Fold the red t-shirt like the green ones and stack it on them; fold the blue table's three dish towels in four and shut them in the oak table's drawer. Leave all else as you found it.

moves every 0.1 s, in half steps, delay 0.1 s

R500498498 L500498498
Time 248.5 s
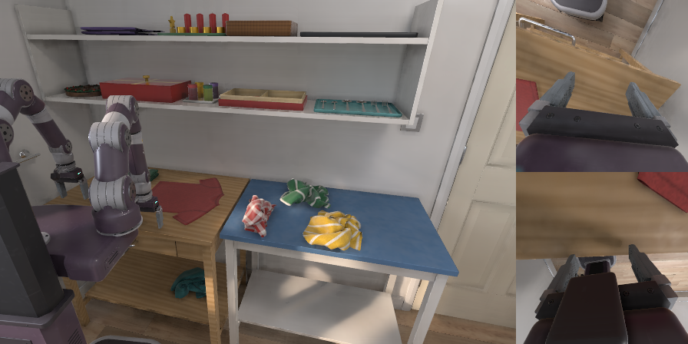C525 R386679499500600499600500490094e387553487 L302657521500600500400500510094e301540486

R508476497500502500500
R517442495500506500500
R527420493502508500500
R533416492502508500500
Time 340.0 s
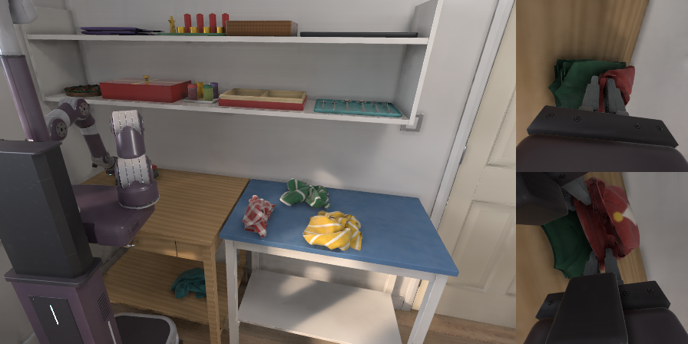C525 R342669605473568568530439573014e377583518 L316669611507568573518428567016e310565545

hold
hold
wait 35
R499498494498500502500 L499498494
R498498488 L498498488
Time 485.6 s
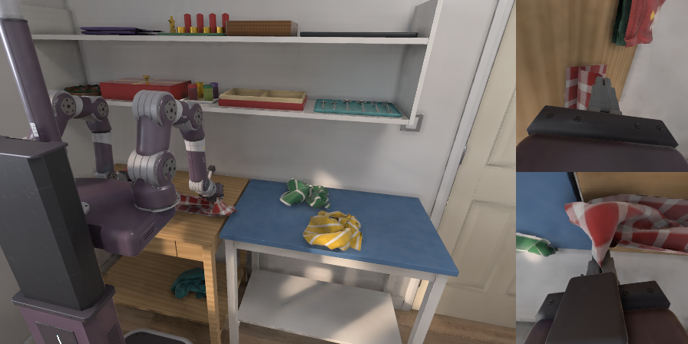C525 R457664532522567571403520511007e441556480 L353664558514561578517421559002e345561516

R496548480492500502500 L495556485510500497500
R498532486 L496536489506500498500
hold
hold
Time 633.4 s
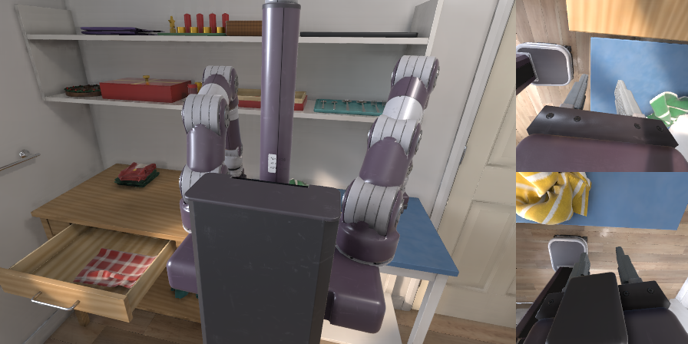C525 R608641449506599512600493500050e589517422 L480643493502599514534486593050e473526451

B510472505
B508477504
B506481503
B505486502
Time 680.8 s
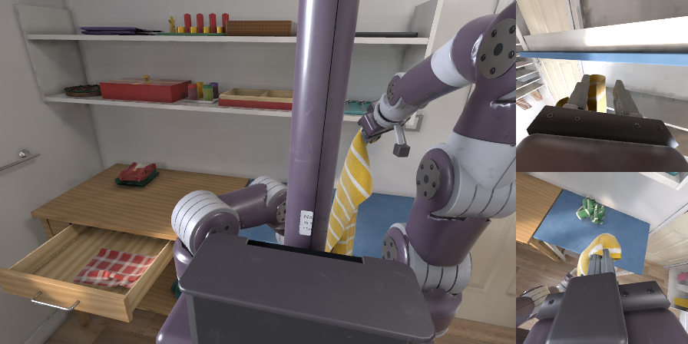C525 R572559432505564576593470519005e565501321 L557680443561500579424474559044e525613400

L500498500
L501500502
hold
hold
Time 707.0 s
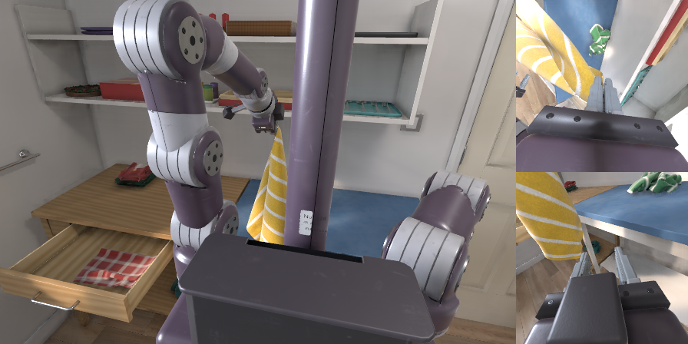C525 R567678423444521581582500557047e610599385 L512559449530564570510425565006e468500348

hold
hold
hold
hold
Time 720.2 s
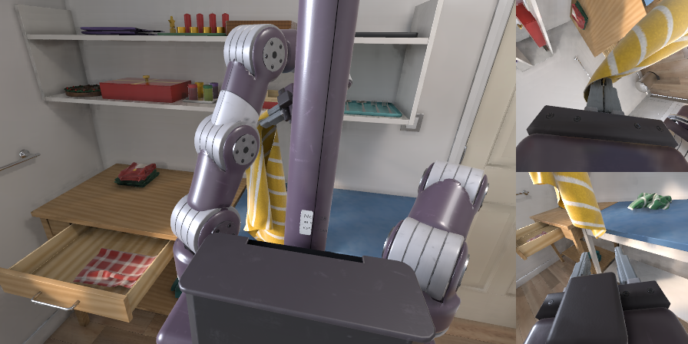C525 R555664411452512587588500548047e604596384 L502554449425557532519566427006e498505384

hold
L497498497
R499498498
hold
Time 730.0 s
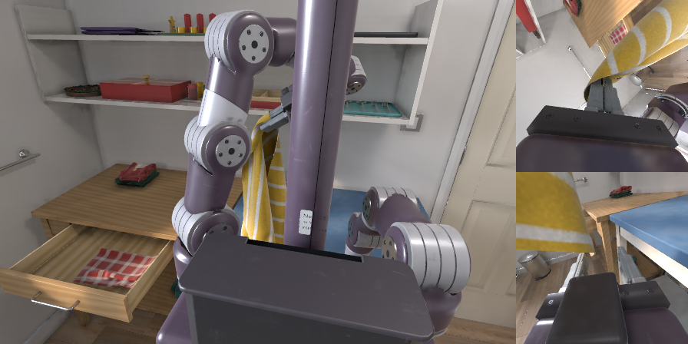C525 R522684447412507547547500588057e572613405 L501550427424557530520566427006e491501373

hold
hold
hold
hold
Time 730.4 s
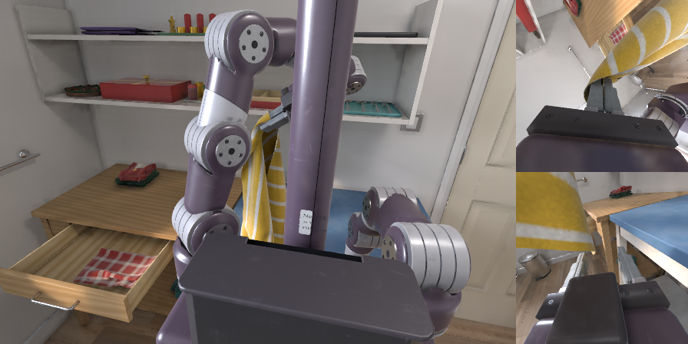C525 R522684447412507547547500588057e572613405 L501550427424557530520566427006e491501373

hold
hold
hold
hold
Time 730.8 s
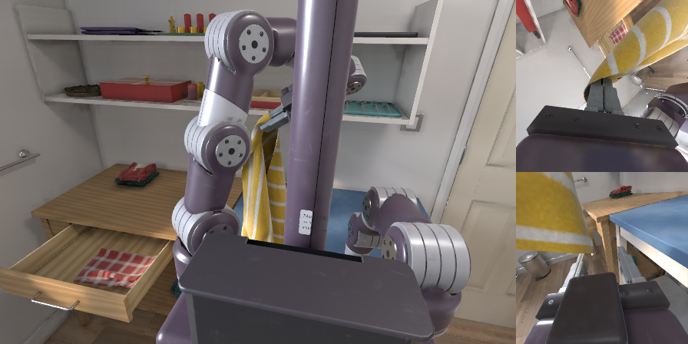C525 R522684447412507547547500588057e572613405 L501550427424557530520566427006e491501373

hold
hold
hold
hold
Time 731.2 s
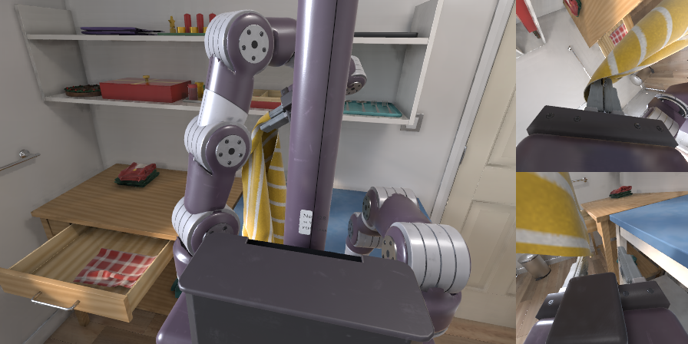C525 R522684447412507547547500588057e572613405 L501550427424557530520566427006e491501373

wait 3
R483498493
R465498490
R458498492
R461498496
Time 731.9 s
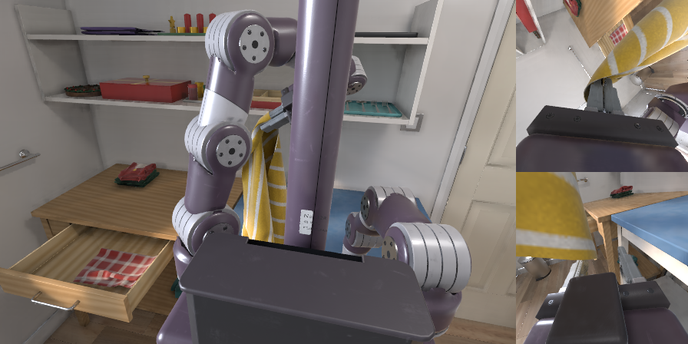C525 R519684446412507547547500588057e570612405 L502550427424557530520566427006e491501373

R463498501
R464498507
R465498509
R468498510
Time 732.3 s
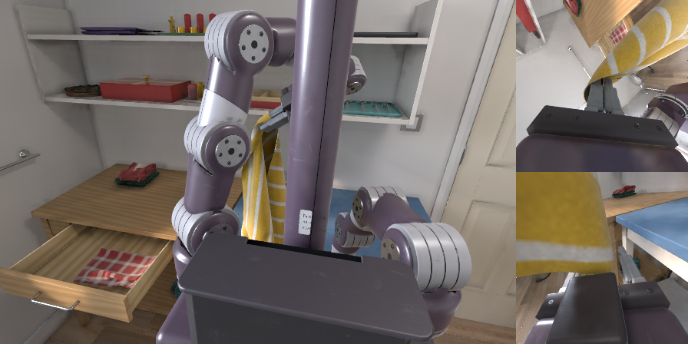C525 R510684446412507547547500588057e563612405 L501550427424557530520566427006e491501373

R473498508
R479498507500500500472
R484496503
R490498501500500500460
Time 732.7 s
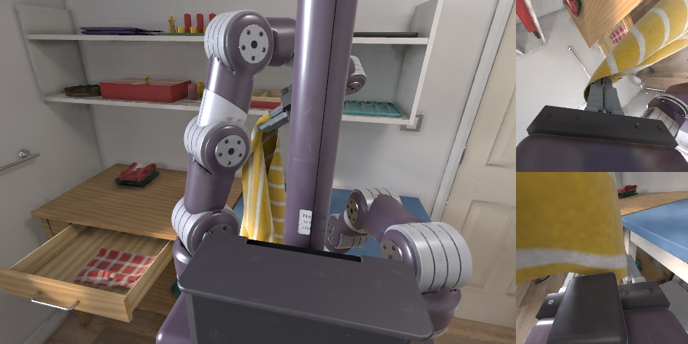C525 R504684448412507547547500588052e558613405 L501550427424557530520565427006e491501373

R494498500500502500471
hold
hold
hold
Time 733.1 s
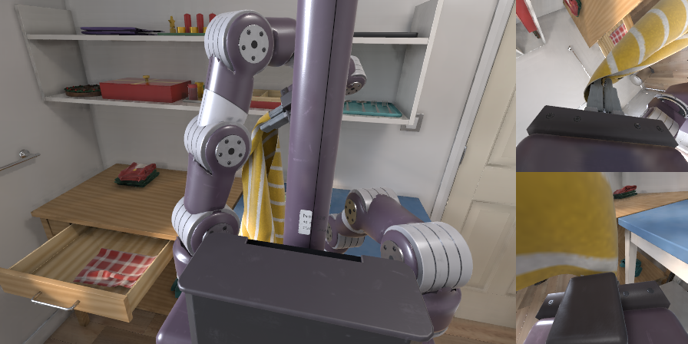C525 R503684449412507548548500588006e557613404 L501550427424557530520565427006e491501373

hold
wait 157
R510492499499504498500 L505506522503512501500
R523484499499508496500 L510514545505526503500
R530480501496510495500 L512520551506532505500
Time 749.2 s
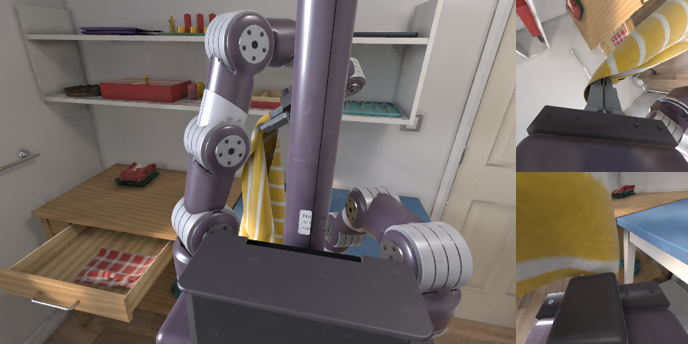C525 R504683449414508550550500587006e557612405 L502551430425556535516566427006e491501373

R530478501496512495500 L512522551508534506500
R530478501497512497500 L509522549509532508500
R529480499497512497500 L507522548511532509500
R531480499497512497500 L508524546512532511500
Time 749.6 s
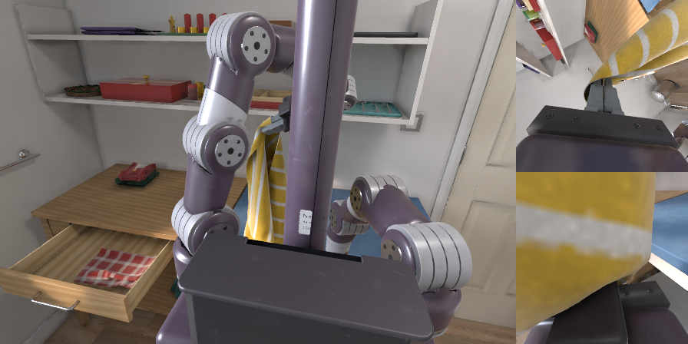C525 R511679449419513557557501582006e560604407 L504556442433550554495570429006e492501374

R532478500499512496500 L507526542512530513500
R534478500499512496500 L505526536513528515500
R533478498498512494500 L505528534512530517500
R535478497498514494500 L501532531502532514500
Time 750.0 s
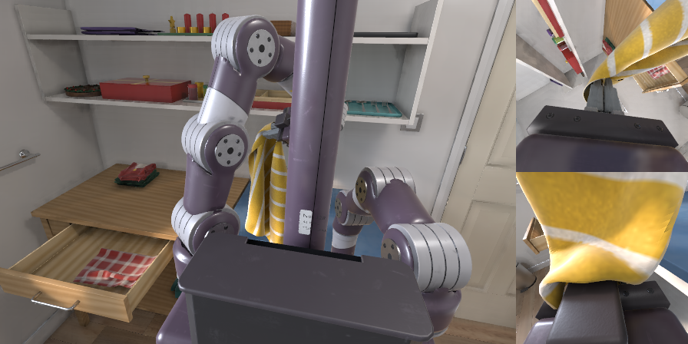C525 R518674449425517564564500576006e562597407 L505562451441538572474575439006e493502376

R535478497500514494500 L501534529491534511500
R535476497499516492500 L497536530488534510500
R537476497501516491500 L496538528489534512500
R537478497501516491500 L494540527492536513500
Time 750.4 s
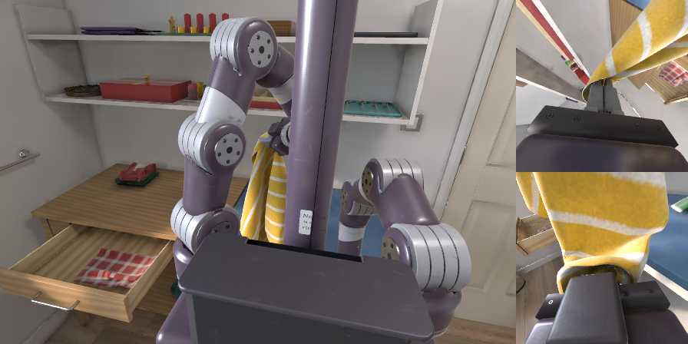C525 R526670449433521571572497569006e565589407 L504570459456537582453568444006e493503377

R539476496501516491500 L494544527494536514500
R541474496501516491500 L493546525497534516500
R541476496501516491500 L491546524499534517500
R541476496501516491500 L490544522504534518500
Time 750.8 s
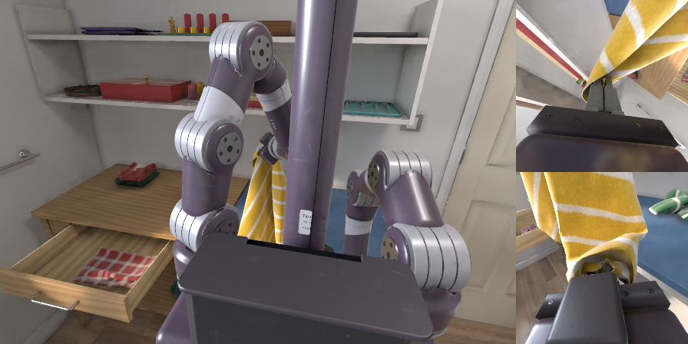C525 R534666448442525578579492561006e568582406 L503578465471536589435561454006e492504381

R541474496501518491500 L489544518506532519500
R541474497501518489500 L488542516509530520500
R541474496499518490500 L486538515511530522500
R541474496501518489500 L487534512513530521500
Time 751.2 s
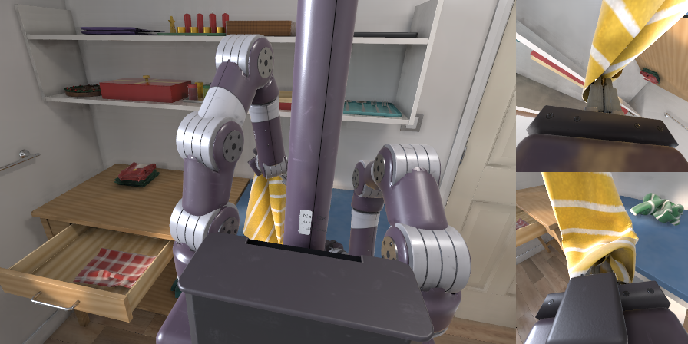C525 R544660447455529585585485550006e570575405 L501589470490529595417550476006e493508390

R541474496501516489500 L488532510513528521500
R541474496500514487500 L488526508508522525500
R539474498502514485500 L487522506502516527500
R539474498501514483500 L489522504499512530500
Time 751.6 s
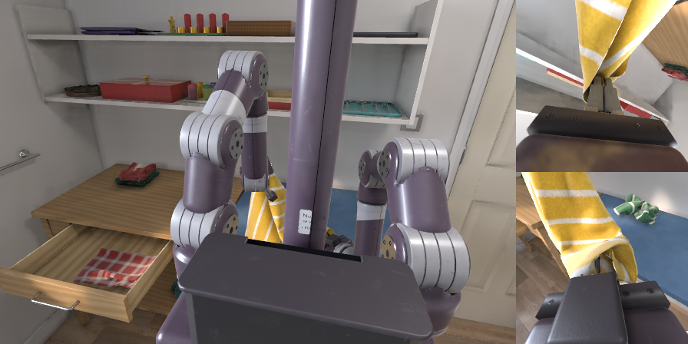C525 R552655447468533589589477540006e572568403 L499595473503522597407535495006e491515401

R541472496500512481500 L489520504497510530500
R541472496498512482500 L487518504496510528500
R539474496499512484500 L487518504497512530500
R539474496499512484500 L487518504497512530500
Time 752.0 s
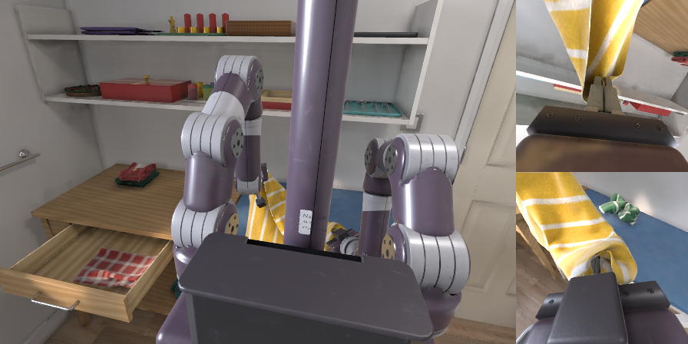C525 R561649446480537591588466533006e574560401 L496600474506525597401514502006e489518406

R541472496498512482500e505464496 L487516504498512528500e490504509
R541472496496512482500 L489514504498514528500e485508513
R539470496496512482500 L486514502499514530500e484504516
R539470496496512482500 L486512502498512528500
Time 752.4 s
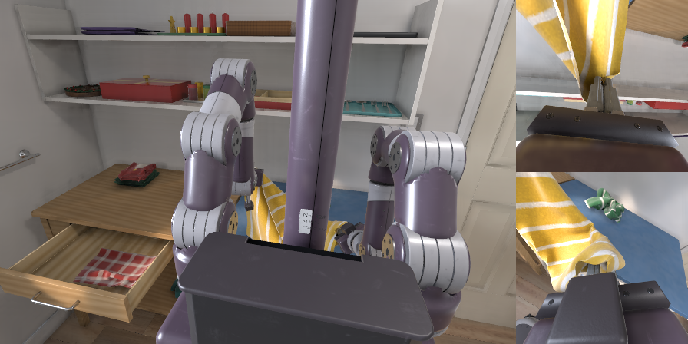C525 R570643446493540591585455527006e575552400 L494603476509529595401492512006e486519409

R541472496496512482500 L488508502498514528500
R541472496495510483500 L488506502500514527500
R536472495495510483500 L488504502502512527500
R522480497 L491502499501508516500
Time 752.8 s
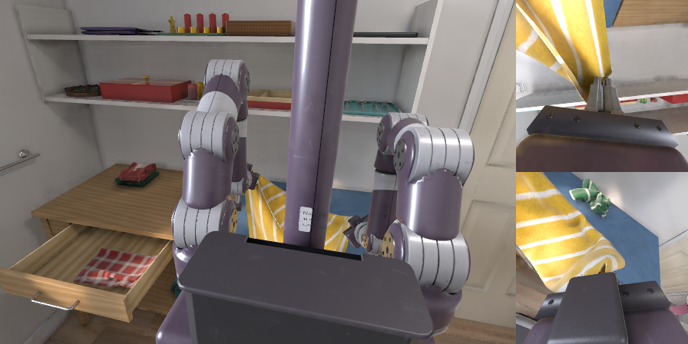C525 R577638445504543590581446523006e576544396 L491605477512532594406474521006e482520411

L495500497
hold
hold
hold
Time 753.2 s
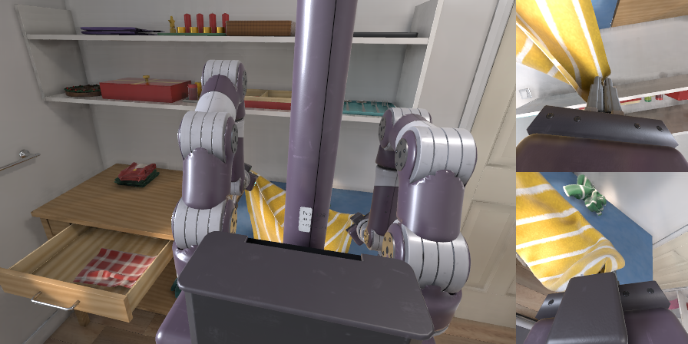C525 R580636445508544589579443521006e576541395 L490606477513532594409467524006e481520411

hold
L501498497
hold
L501498497
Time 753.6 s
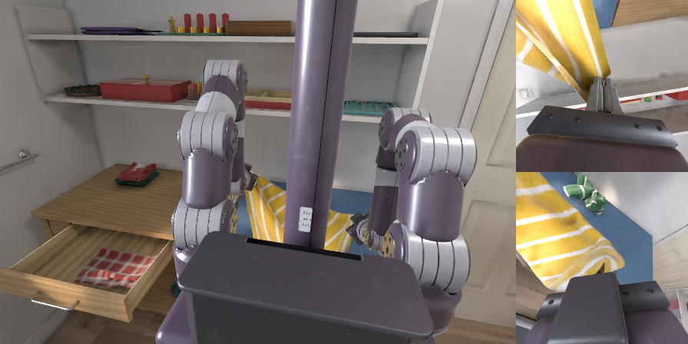C525 R580636445508544590579443521006e576541395 L490606477513532594409467524006e481520411

hold
hold
hold
hold
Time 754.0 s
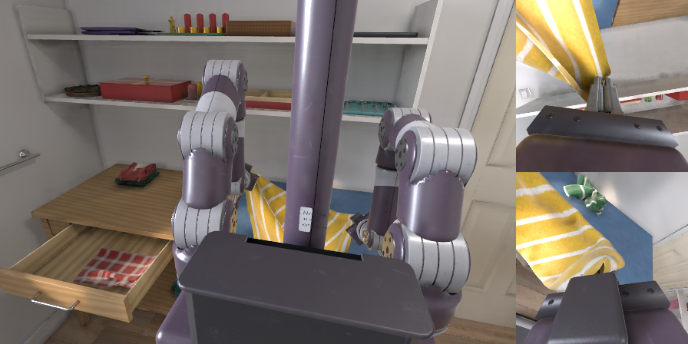C525 R580636445508544590579443521006e576541395 L490606477513532594409467524006e481520411

hold
hold
hold
hold
hold
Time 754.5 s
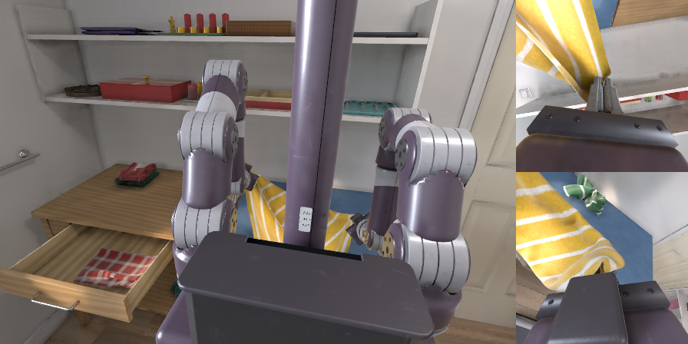C525 R580636445508544590579443521006e576541395 L490606477513532594409467524006e481520411

hold
hold
hold
hold
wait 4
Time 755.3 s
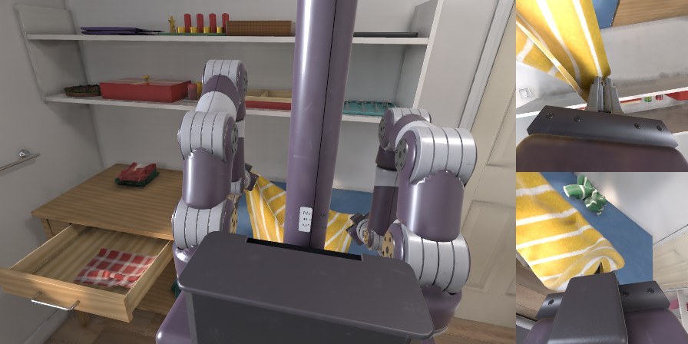C525 R580636445508544590579443521006e576542395 L490606477513532594409467524006e481520411

hold
hold
hold
hold
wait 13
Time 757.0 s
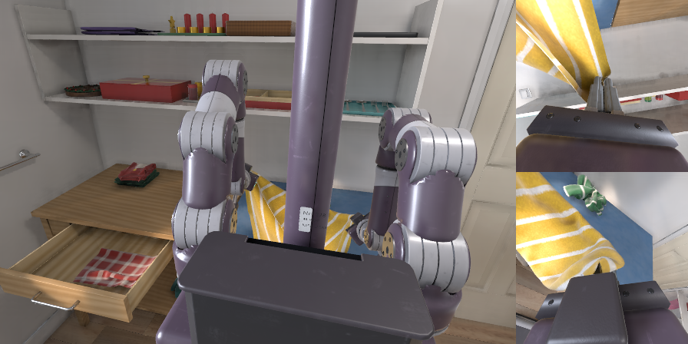C525 R580636445508544590579443521006e576542395 L490606477513532594409467524006e481520411

hold
hold
hold
hold
hold
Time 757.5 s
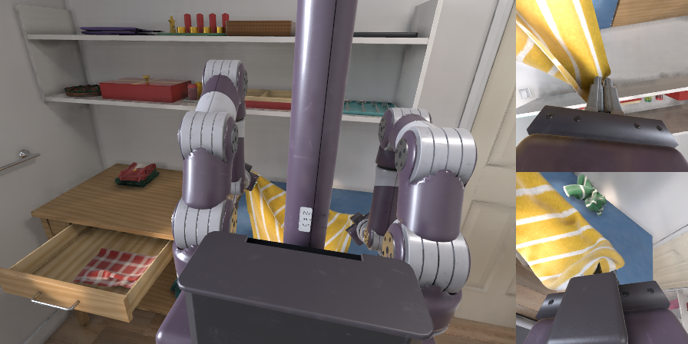C525 R580636445508544589579443521006e576541395 L490606477513532594409467524006e481520411

hold
hold
hold
R518488496497502490500 L495506497498504515500
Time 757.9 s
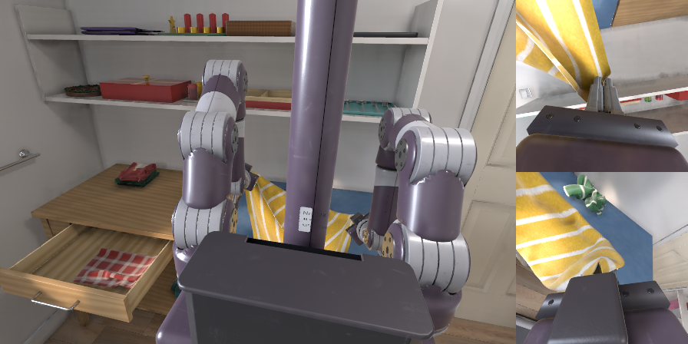C525 R580636445508544589579443521006e576541395 L490606477513532594409467524006e481520411

R536478493494502481500 L491514497498508528500
R542472493491502480500 L489516497498508532500
R540474494492504482500 L489514497498508532500
R538474494492504482500 L489512497497510530500
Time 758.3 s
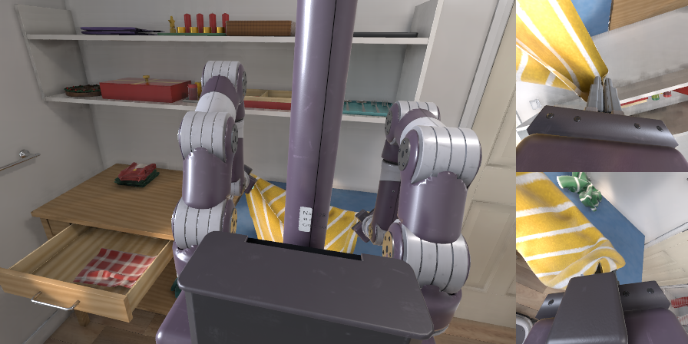C525 R586632444513546588573435523006e578537392 L489609477512536593416453528006e481521412

R536474495492502482500 L489512497497510530500
R536476493490500482500 L489510497497510530500
R534476494490500482500 L491508497497512530500
R531476492491502484500 L490506495497512530500
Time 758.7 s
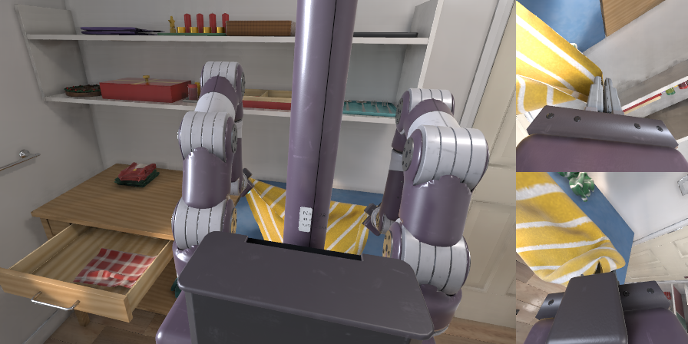C525 R594627444521549585564428527006e580530388 L486612477510541591432436536006e480521412

R529476493491502484500 L490504495497512530500
R529476493491500484500 L488502495495512531500
R529478491491498484500 L490500495495512531500
R527476492490496480500 L489500493497512530500
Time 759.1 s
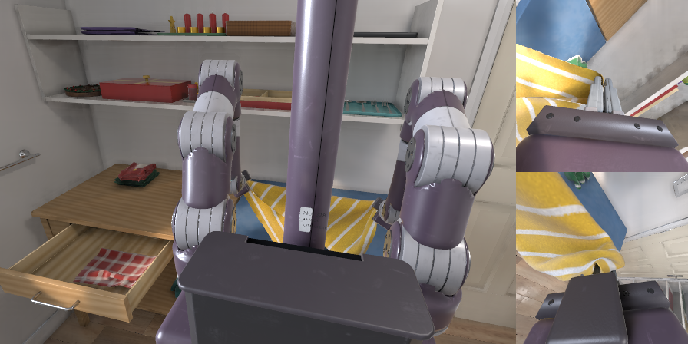C525 R601623443527552581555423532006e581524383 L484613476508545589452424544006e478520411

R525478492488492476500 L489498493497512530500
R523478493488490476500 L489496493497514530500
R523478493486490477500 L491496492494516529500
R521480493486490477500 L491496490494516529500
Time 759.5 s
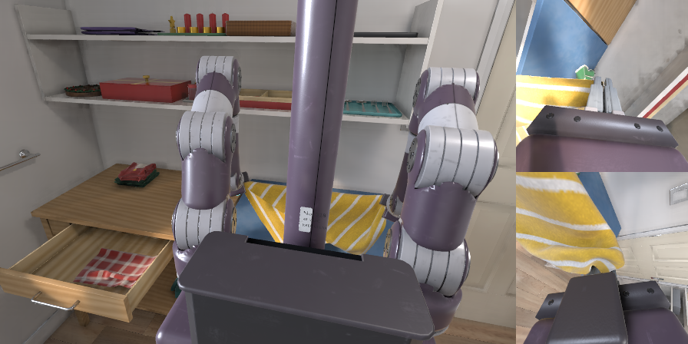C525 R606618441530554579540418541006e582520379 L482613475506550587475417549006e478518409

R519480494486490477500 L491494490496514528500
R518480492488490476500 L491492490497516530500
R518480492488488476500 L491492490497516530500
R517480493487488479500 L490490488494516529500
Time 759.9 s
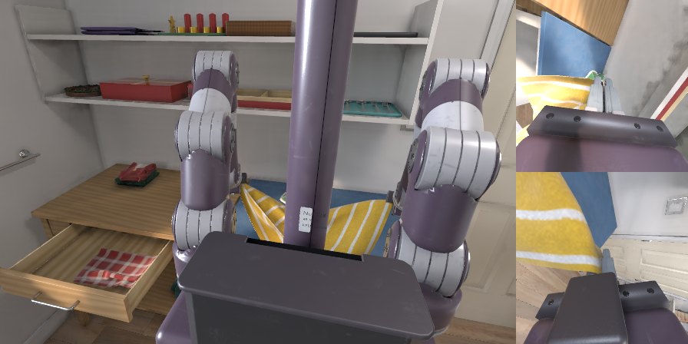C525 R610615440533556576524417551006e582516375 L481613474505553584497416554006e477515407

R515484493488490481500 L490490488496516527500
R509488495492494488500 L494492494497510516500
hold
hold
